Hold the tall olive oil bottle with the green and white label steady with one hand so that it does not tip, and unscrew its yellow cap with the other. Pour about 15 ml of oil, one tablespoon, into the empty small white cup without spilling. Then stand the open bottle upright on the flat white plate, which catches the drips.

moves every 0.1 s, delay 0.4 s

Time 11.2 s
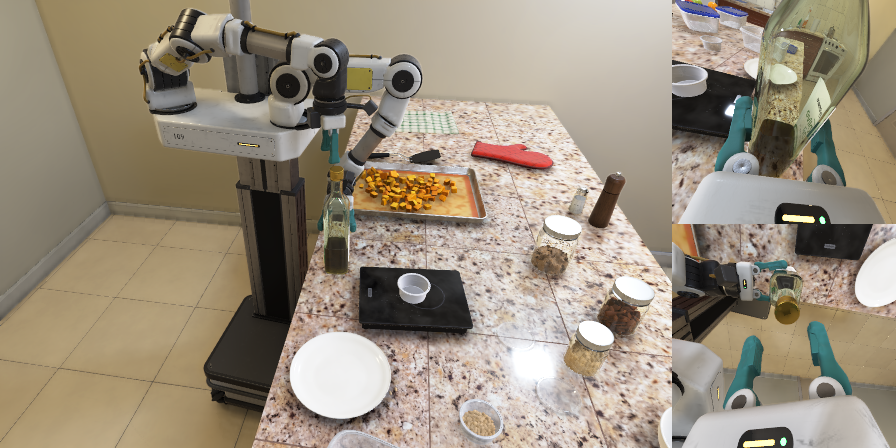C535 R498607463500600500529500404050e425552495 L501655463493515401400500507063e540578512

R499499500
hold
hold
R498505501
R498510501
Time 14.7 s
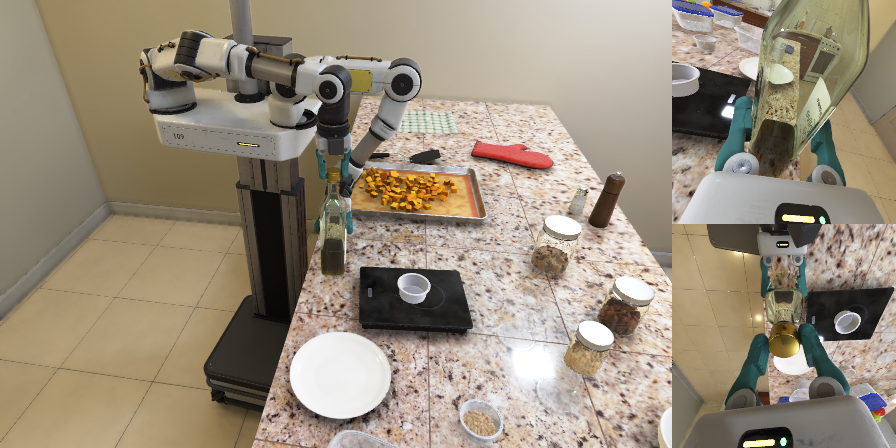C535 R499618462500600500597500525031e426561491 L500656462491514401400499509063e540579511

R499499501500444500500
R499499501500444500500
R499499501500444500500
R499499501500445499500
R499499501500445499500
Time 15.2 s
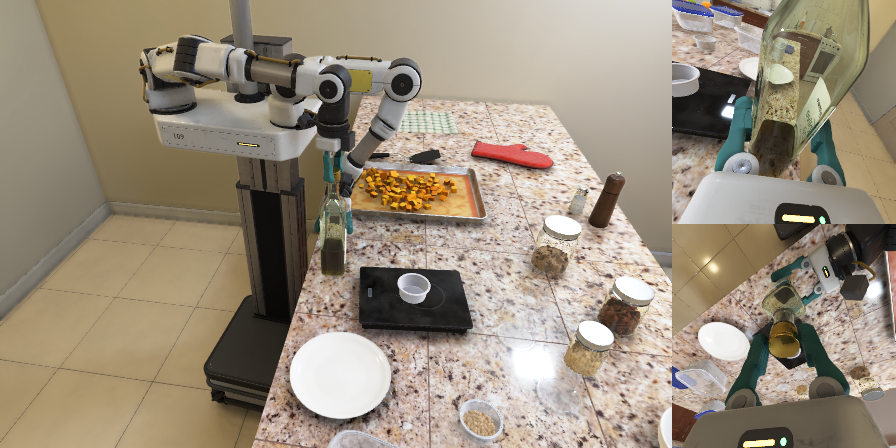C535 R499618462500600500542500591031e425563490 L500656462491514401400499509063e540579511

R499499501499444500500
R499499501499444500500
R499499501499444500500
R499500500500445500500
R499500500500445500500
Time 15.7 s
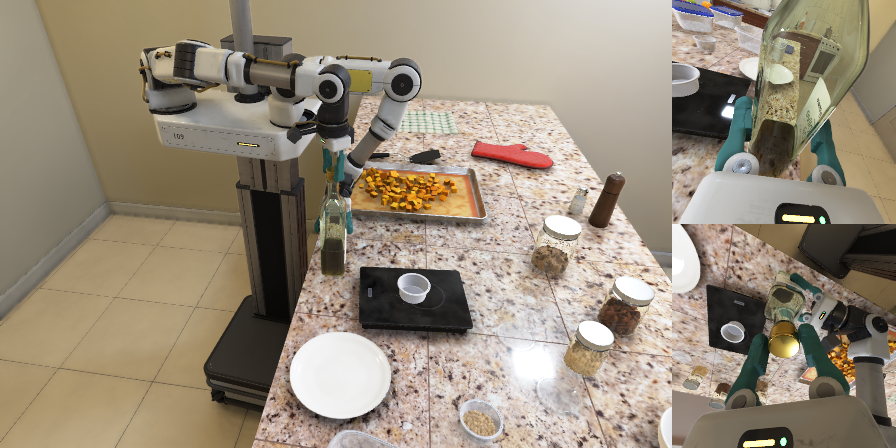C535 R499618462500600500440500580031e424565489 L500656462491514401400499509063e540579511

R499500501500445499500
R499500501499446499500
R499500501500454500500
R499499500500464500500
R499497501500479500500
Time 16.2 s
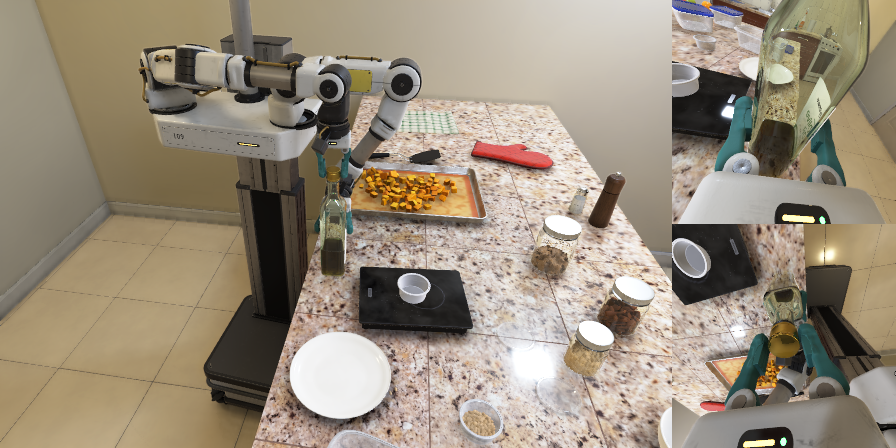C535 R499618462500600500400500504031e425567489 L500656462491514401400499509063e540579511

R498494501
R498489501
R499486501
R499484501
R499485501
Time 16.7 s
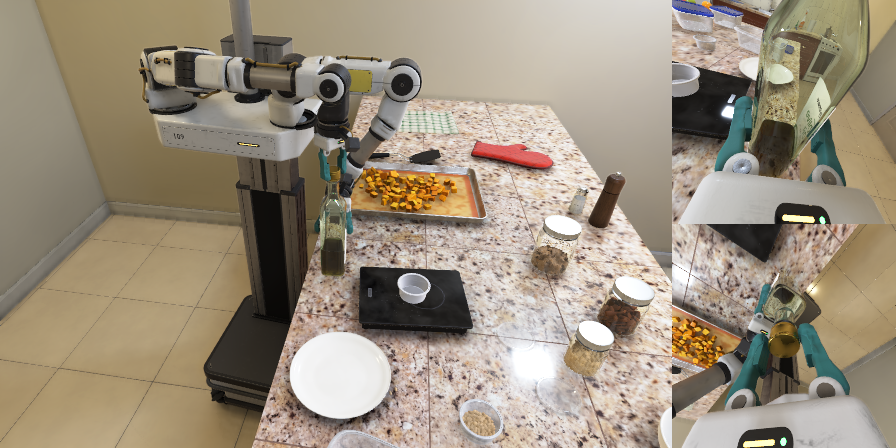C535 R500618462500600500427500432031e424568488 L500656462491514401400499509063e540579511

hold
R498497501
hold
hold
R499499500
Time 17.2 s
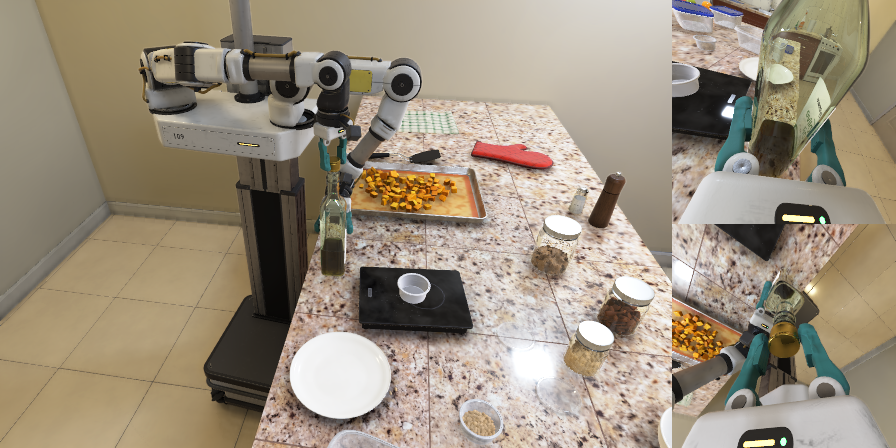C535 R499612463500600500429500430031e425565489 L500656462491514401400499509063e540579511

hold
hold
R496495503
R492490506
R487484509
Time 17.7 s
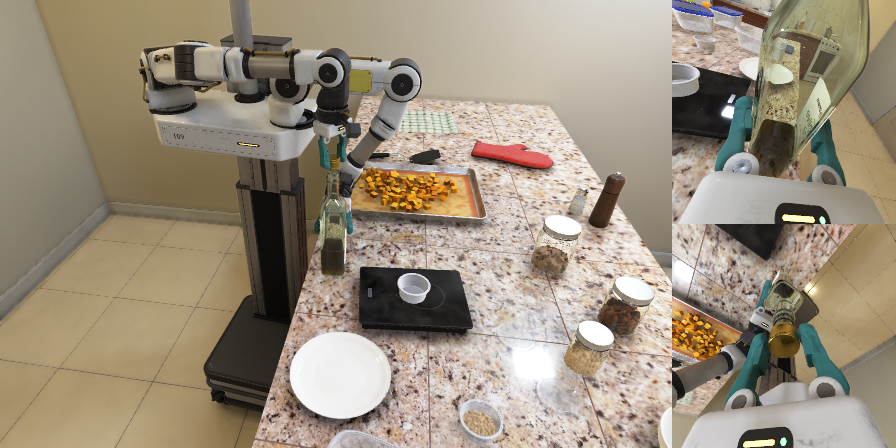C535 R499611463500600500429500430031e425565489 L500656462491514401400499509063e540579511

R485481511e485484496 L499500500
R487482509e488485499 L500495500
R490487507 L502489500
R494493504 L508482498500500496500
R497497503 L514478496499499491500
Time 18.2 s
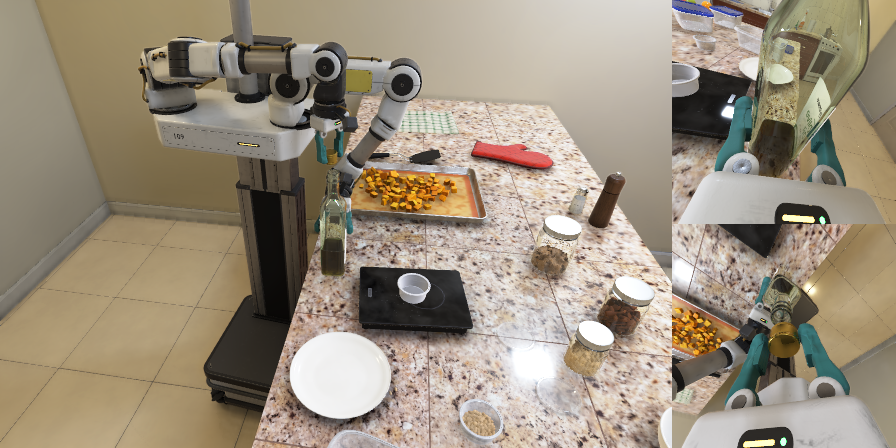C535 R497607464500600500429500430031e421562488 L500656462491514401400499509063e540579511

L522478494498499487500e495473504
L530480492497498484500
R499499501 L539484490498497482500
L544488488498496481500
L547492486498496480500
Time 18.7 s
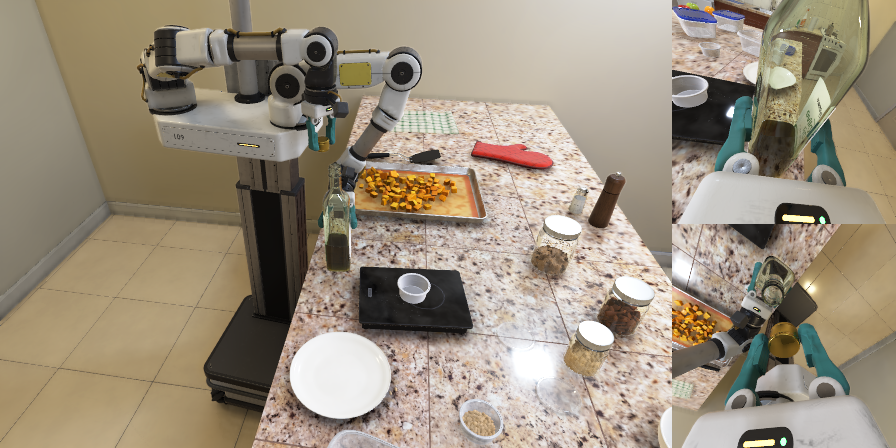C535 R493602467500600500429500430031e416557487 L502652461492515402400503509063e539571511

L550495485499496480500
L552498486499496481500
L552501486499496481500
L552505486500495480500
L552506486501495480500
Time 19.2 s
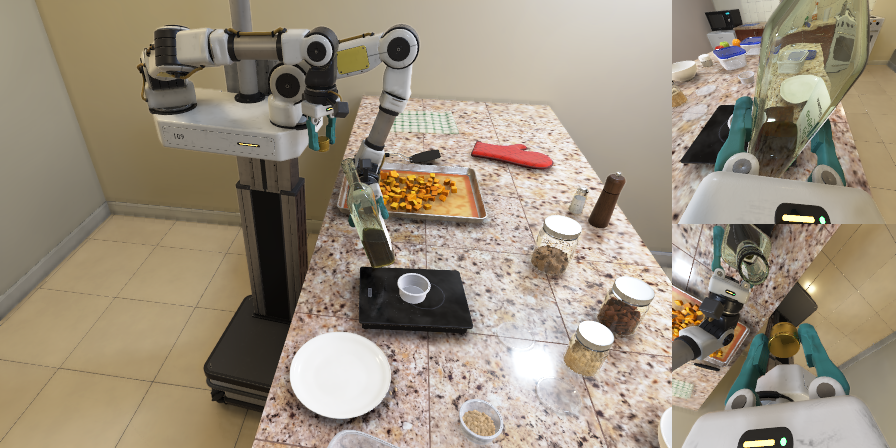C535 R493602467500600500429500430031e417557487 L523644455502514401407536503063e536560512

L552508486501495480500e505519496
L551510487501495480500
L548512488501495480500
L545513488501495481500
L541515489502496481500
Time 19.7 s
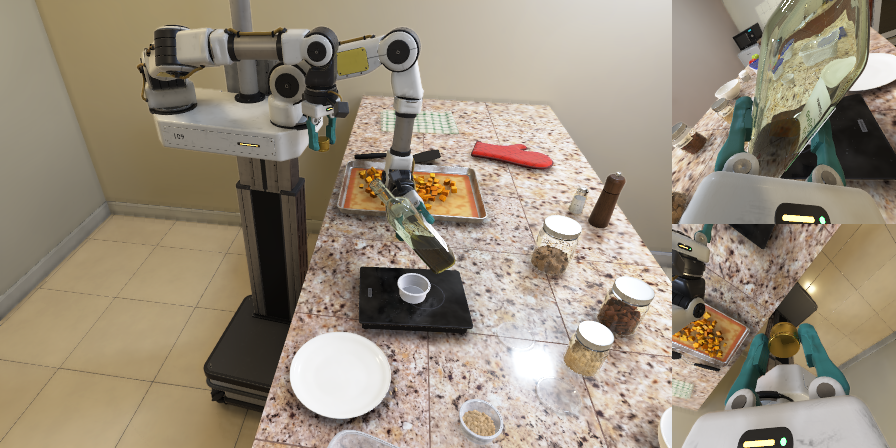C535 R493602467500600500429500430031e416557487 L549646447513511401424565498063e537562509

L538515491502496480500
L532516493503496480500
L525516495502496482500
L516513497502498485500
L509510499502499488500
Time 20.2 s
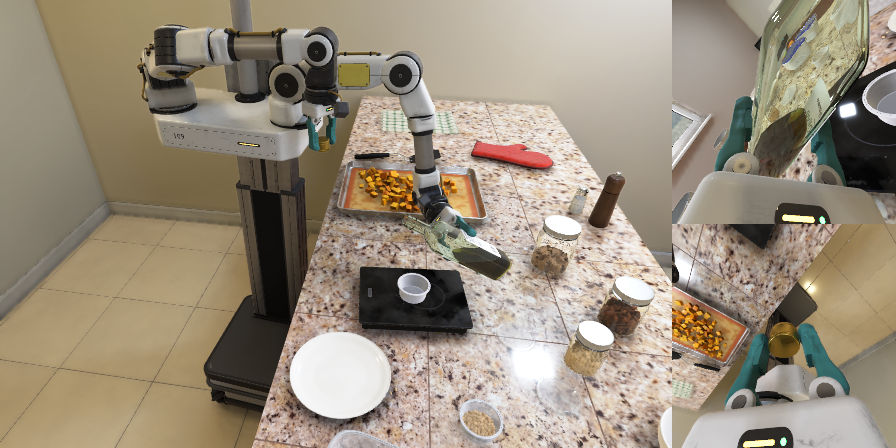C535 R493602467500600500429500430031e416557487 L572652441522507403447585495063e539574505

L503507501501499491500
L500505501501499493500
hold
hold
hold
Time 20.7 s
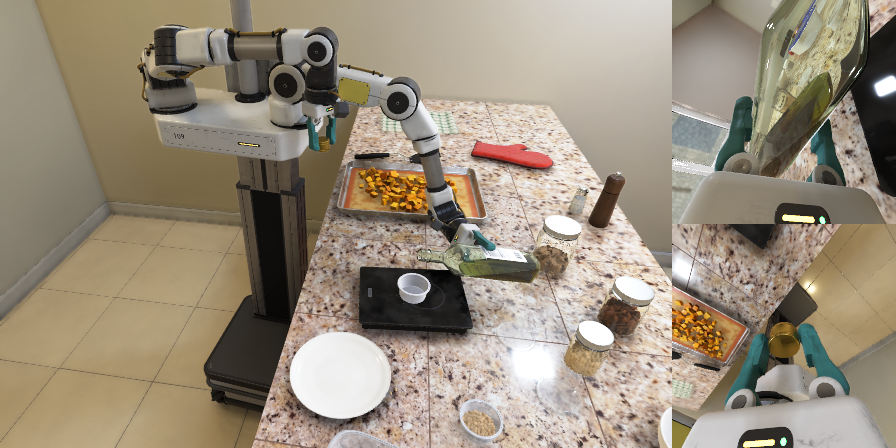C535 R493602467500600500429500430031e416557487 L586660437528504404477597497063e538588503

hold
L499497502499500499500
R498499502
R498498503
hold
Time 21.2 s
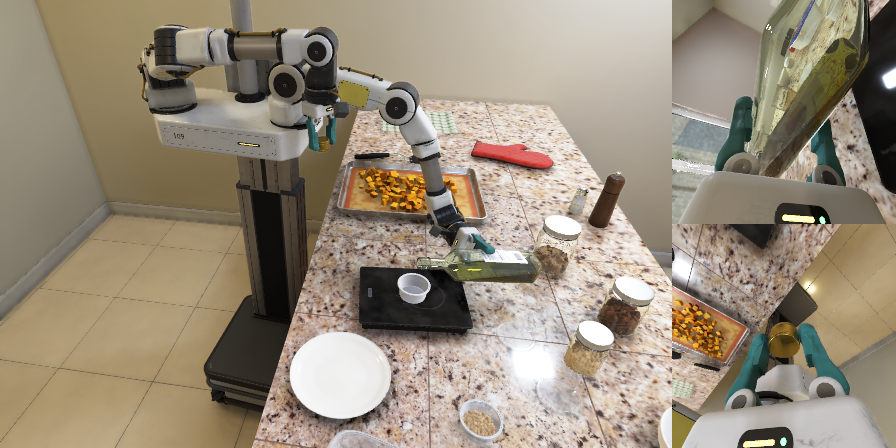C535 R493602467500600500429500430031e416557487 L586662437529504404482598498063e538590502

hold
hold
L499498501500500497500
L499499501500500495500
L498499501501500493500
